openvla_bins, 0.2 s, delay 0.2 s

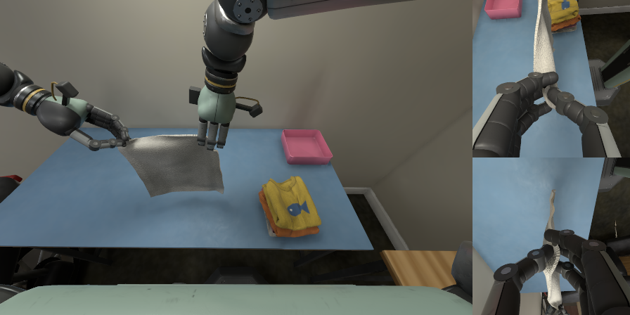R -64 -45 414, -22 64 74, -1 75 -66, 2, tips 0 -5 143, 23 1 144, 0 14 148, -23 2 145. L -303 -43 413, 71 47 53, -10 81 -58, 0, tips 0 4 142, 23 -1 144, 0 -13 149, -23 -4 144. Base. Head 0 49. Camera 602, 0 -66 -75

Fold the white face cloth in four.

128 128 128 128 128 128 0 128 128 128 128 128 128 128 128 128 128 128 128 128 128 128 128 128 128 0 128 128 128 128 128 128 128 128 128 128 128 128 128 128 128 128 128
